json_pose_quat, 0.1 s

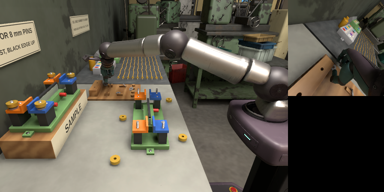R 696 -420 25, 0 0 -100, 25 -97 0, 17, tips 17 24 107, 17 70 108, 6 44 75, -9 40 66, -21 39 60. Base. Camera 502 531 408, -3 -90 -44, -100 2 1
{"arm": {"position": [0.696, -0.420, 0.025], "rotation": [0.001, 0.992, 0.128, 0.000], "gripper": 0.017, "thumb": [0.017, 0.024, 0.107], "index": [0.017, 0.070, 0.108], "middle": [0.006, 0.044, 0.075], "ring": [-0.009, 0.040, 0.066], "little": [-0.021, 0.039, 0.060]}, "base": [0.000, 0.000, 0.000]}

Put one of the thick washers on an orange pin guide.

{"arm": {"position": [0.697, -0.421, 0.025], "gripper": 0.018, "thumb": [0.017, 0.024, 0.106], "index": [0.017, 0.070, 0.107], "middle": [0.006, 0.044, 0.074]}}
